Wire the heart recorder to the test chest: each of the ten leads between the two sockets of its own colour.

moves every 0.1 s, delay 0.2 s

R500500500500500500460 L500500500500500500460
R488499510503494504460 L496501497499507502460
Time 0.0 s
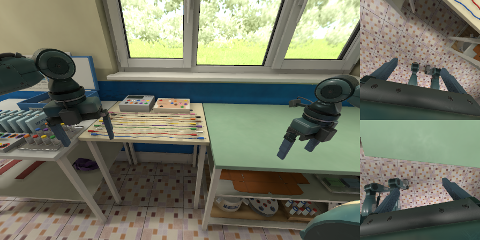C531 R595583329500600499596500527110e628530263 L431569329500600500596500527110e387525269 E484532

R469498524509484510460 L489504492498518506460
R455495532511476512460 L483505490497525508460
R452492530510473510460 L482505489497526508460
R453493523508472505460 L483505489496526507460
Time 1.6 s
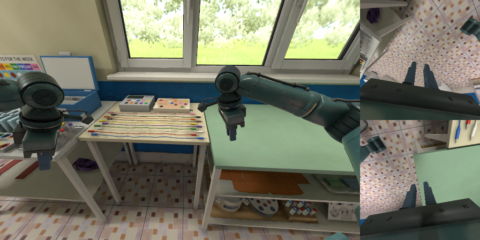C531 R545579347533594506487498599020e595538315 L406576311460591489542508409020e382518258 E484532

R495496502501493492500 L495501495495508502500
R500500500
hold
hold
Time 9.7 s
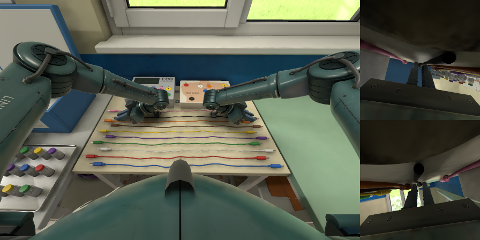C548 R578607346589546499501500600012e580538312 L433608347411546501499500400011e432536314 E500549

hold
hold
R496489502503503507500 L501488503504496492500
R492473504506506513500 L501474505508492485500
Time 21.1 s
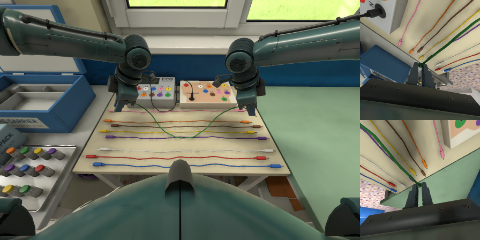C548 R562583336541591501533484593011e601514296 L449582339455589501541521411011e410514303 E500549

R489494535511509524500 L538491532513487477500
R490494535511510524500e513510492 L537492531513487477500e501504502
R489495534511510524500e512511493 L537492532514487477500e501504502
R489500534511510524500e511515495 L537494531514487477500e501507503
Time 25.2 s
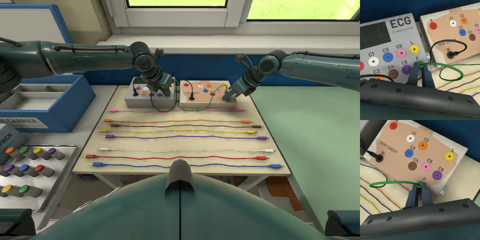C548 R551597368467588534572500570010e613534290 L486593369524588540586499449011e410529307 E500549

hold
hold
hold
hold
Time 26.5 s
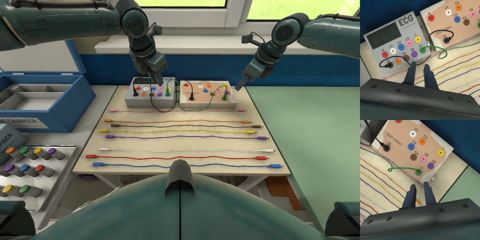C548 R559576360488597521562491578020e612521289 L476570359506597525576512436021e410514303 E500549

R519482476490490476500 L460498481488513523500e503489497
R519494474490491477500 L460505483488513522500e503493498
R518509474490491477500e490490504 L461510484488512523500e502497500
R516519476489490476500 L462513485488512523500e504500502
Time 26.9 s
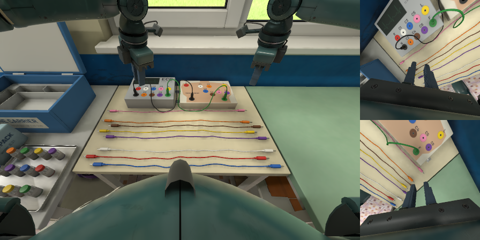C548 R567568351520598508546484587020e607513291 L460568350477597509556521420021e411510302 E500549

R514525480490491476500 L465519486488513522500
R512529483490491477500 L468524486488513522500
R509531486490491477500 L472529488488512523500
R508533488490490477500 L477533489488512523500
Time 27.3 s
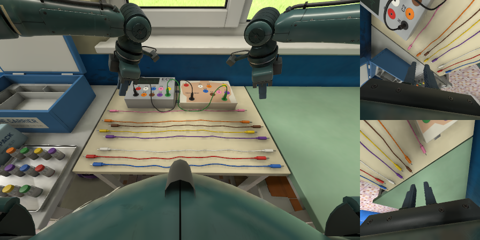C548 R573577342552586499528485595020e601513295 L445575344448585500532520408021e413511303 E500549

R507534490490490477500 L481537490488513522500
R507533491490491478500e469517522 L484538491488513522500e523519514
R506532492491491478500e468519521 L486537492488512521500e527522514
R505529493492492481500e473522517 L488533493490510519500
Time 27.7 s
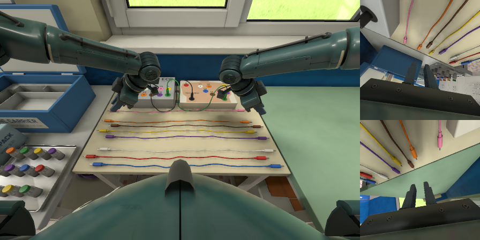C548 R576591337578563497509493599020e590519305 L436590339422563500508510401021e421519309 E500549

R503521494495495488500e484517510 L491524494494507512500
R502513496e493508504 L495515496497504505500
R502506498500500499500e499504501 L497507498499501501500
R501503499e501502500 L499503499
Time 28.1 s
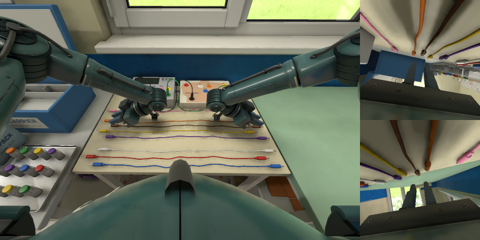C548 R578600334588547500500500600020e581526310 L433601337412547503496500400021e428527312 E500549

L499501500
hold
L500500500
hold
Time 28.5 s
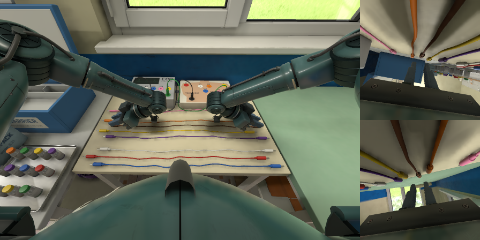C548 R578601334588547499501500600020e581526310 L432602337412547503496500400021e427527312 E500549

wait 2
R499506501 L501506501500499500500
R499513502 L502512501500497500500
R499516502 L501516501
R500514501 L500514501
R500509500 L500509500
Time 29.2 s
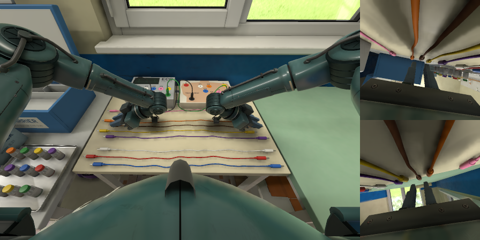C548 R578605335588547499501500600020e580529310 L433605337412547501499500400021e429531313 E500549

hold
hold
R500500500500500500480 L501501500500500500479
hold
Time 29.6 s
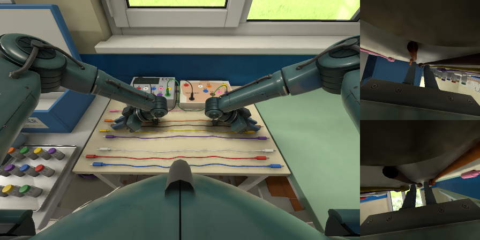C548 R578608335588547499501500600020e580531311 L433608337412547501499500400021e429532313 E500549

L500501500
hold
hold
hold
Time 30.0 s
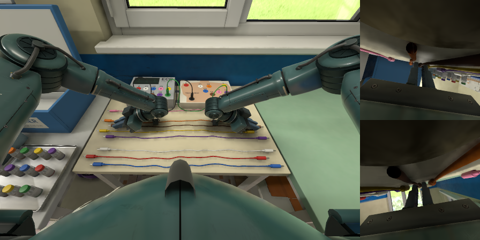C548 R578608335588547499501500600011e580531311 L433608337412547501499500400010e430532313 E500549

R496488505503503505500 L503488504503497495500
R491474510506506510500 L507475507506494489500
R488462513510509515500 L509463509509491484500
R487458515512512518500e519471486 L511459511511490481500e476468487
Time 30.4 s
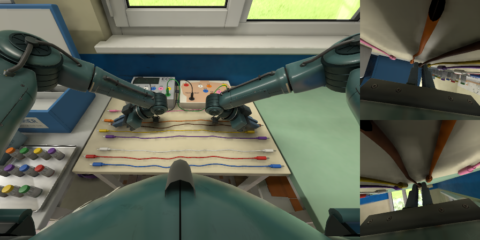C548 R576602337585553498505496600010e582527309 L434603338415553499504504400010e426528312 E500549

R484458518513513520500e516473486 L513458514511489480500e478470486
R480461522513513521500 L516459516511488479500
R477468525513513521500 L519464518512488479500
R475475528513513520500 L522469521512488479500
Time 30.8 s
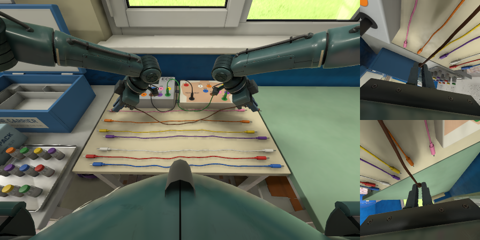C548 R569585345566575496526482595010e589517304 L440586344435576497523516404010e417516307 E500549

R473481529513512520500 L525475523512488479500
R472484529513512520500 L526479524512488479500
R472486529513513520500 L526481524512489479500
R472486529514513520500e498499500 L526482524512489479500e496496497
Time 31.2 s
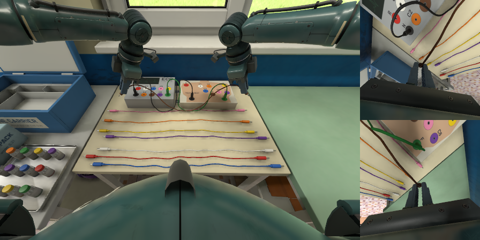C548 R558576357540592502550477583010e589515304 L450574354461592503546522414010e414513304 E500549

R473487528514513520500e500499500 L526483523512489479500
R473487528514512520500e501501500 L526484523512488479500
R474495527513512520500 L525492523512488479500
R475504525513512520500 L523504521512488479500
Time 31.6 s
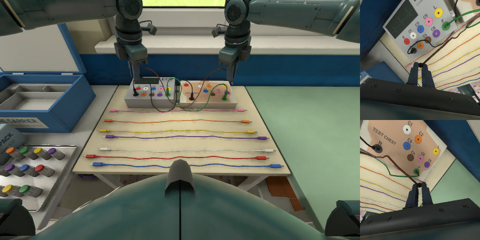C548 R546570369514598516571480567010e588515304 L461567364490598515566518427011e412513304 E500549

R483520518514513520500 L514520514512489480500
R492534511514513520500 L506533507512489480500
R498540504512510518500e530523488 L500539502510490482500
R501538500509508515500 L499536500508492485500
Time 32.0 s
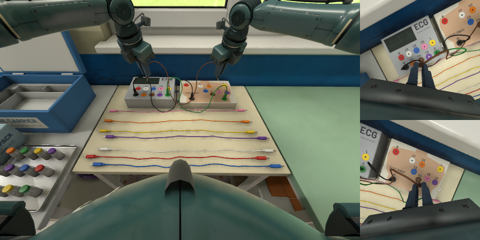C548 R539578377490593535587491548010e595523303 L468574370514593533582508443011e404520302 E500549

R501528499505505509500 L499526499
R500516499 L500515499501499497500
R499507500 L501506500
L500503500
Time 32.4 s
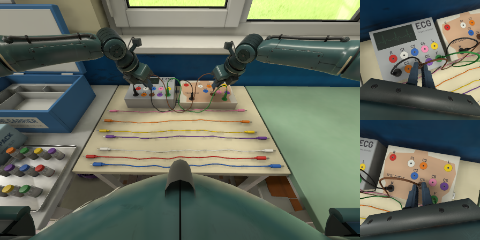C548 R539590377480588543591500541010e602530300 L467585370525588541586500449011e397528299 E500549

R500501500
hold
hold
hold
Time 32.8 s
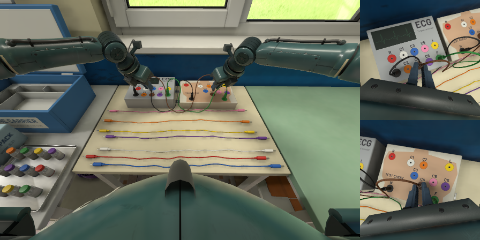C548 R538591377480588543591500541010e601530300 L467586370525588541586499449011e397528299 E500549

R501502499 L500504500
R501504499 L501507500
R501506499 L501508500e502498501
R500506500 L500506500e502498501
R500507500 L500506501
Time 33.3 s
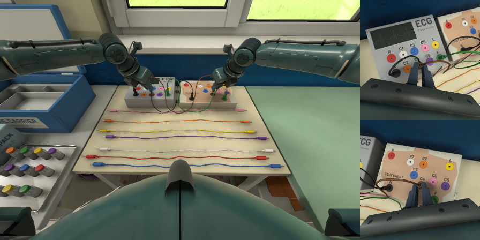C548 R539592377480588543591500541010e602531300 L468588370525588541586500449011e397528299 E500549

R500508500 L500509500
R500507500 L500510500
hold
hold
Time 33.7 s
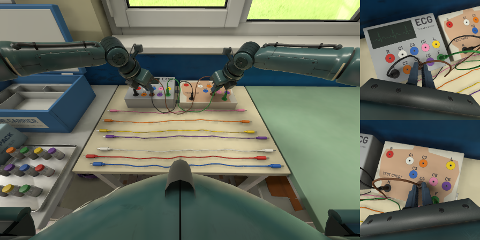C548 R539594377480588544591500541011e602531300 L468590370525588541586500449011e397529300 E500549

R500509500 L500508500499500501500
R501515500498500500500 L500513500
R501520500 L499519500
R501523499 L499523500
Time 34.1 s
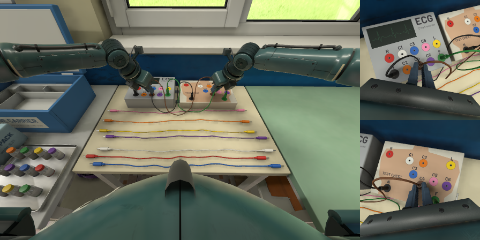C548 R539595377480587544591500541011e602532301 L468591370524588541586500449011e398529300 E500549

R501523499 L499524499
L499520499
R501510499 L499514499
R501505499 L499508500
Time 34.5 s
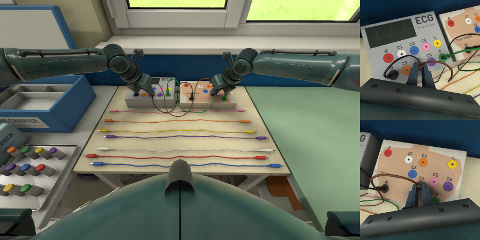C548 R539597378479587545591500541011e602534301 L468592371525586544586501449011e397531301 E500549

R501501499 L499504500
R500499500e498495501 L499503500
R500498500 L499502500
hold
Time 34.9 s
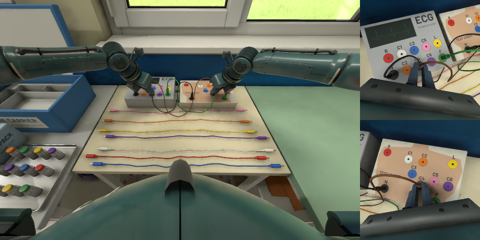C548 R539597377480588543591500541011e601533301 L468592370525588541586500449011e397530300 E500549

hold
L499498500
L499495500500500500500
L499491500
L500488500
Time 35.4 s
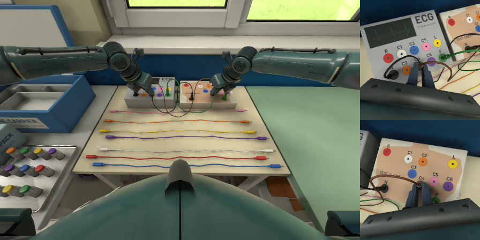C548 R539597376480588542591501541011e601533300 L468592370524588541586500449011e398530300 E500549

L500491500
hold
L502503499
L505502499
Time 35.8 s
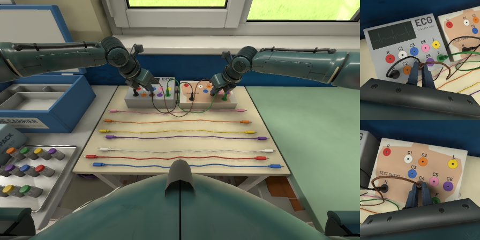C548 R539597377480588542591501541011e601533301 L468589370524588541586500449011e397529299 E500549

L507501499
L508500499
L508500500
L507500500
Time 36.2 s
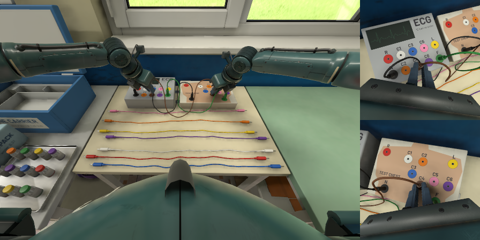C548 R539597377480588542591501541011e601533301 L470590370524588541586500449011e399529300 E500549

L504500500
L500500500
L492500500
L485499500
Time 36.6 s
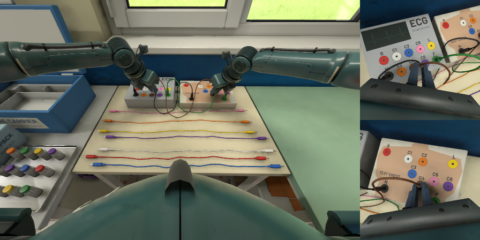C548 R539597377480588542591501541011e601533301 L472590370524588541586500449011e400529301 E500549

L487498499
L495498499
L500498500
hold
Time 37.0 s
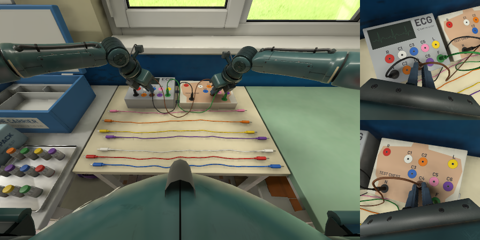C548 R539597377480588542591501541011e601533301 L468589370524588541586500449011e397530299 E500549

hold
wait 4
L500502500
L500504500
L500507499
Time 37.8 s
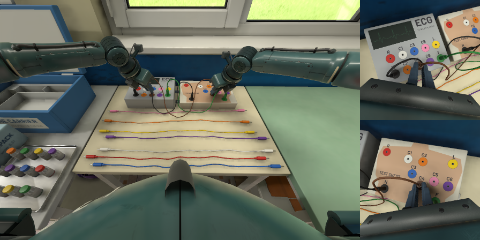C548 R539597377480588542591501541011e601533301 L468589370524588541586500449011e397530299 E500549

L500508499e500501500
Le502499501
hold
L500502500
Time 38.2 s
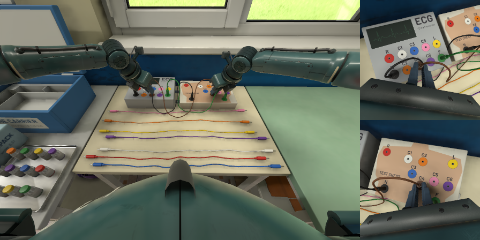C548 R539597377480588542591501541011e601533301 L468591370525588541586500449011e397530300 E500549

hold
hold
L500506499501500499500
L499512499502500499500
L499517499501500499500
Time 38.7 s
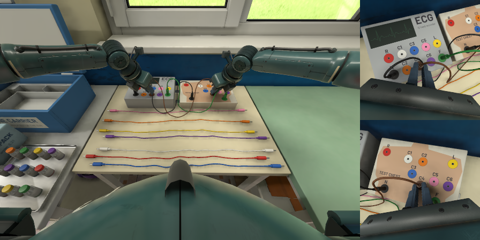C548 R539597377480588542591501541011e601533301 L468591370525588541586500449011e397530299 E500549

L499520499
L499519499
L499518499
L499513499
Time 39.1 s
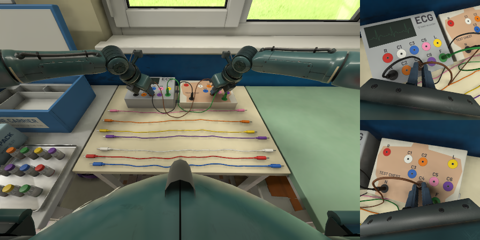C548 R539597377480588543591501541011e601533301 L468593371527585545586500449011e396531299 E500549

L499507499
L500503499
L500501499
L500500499
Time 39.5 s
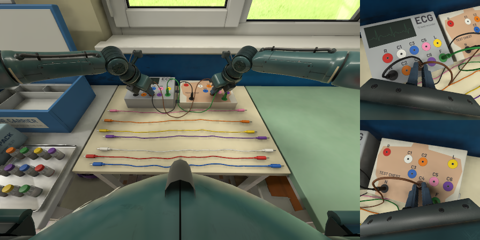C548 R539597377480588542591501541011e601533301 L468593370527586544586500449011e396531299 E500549

hold
hold
R500498499501500500510 L500500499499500500510
hold
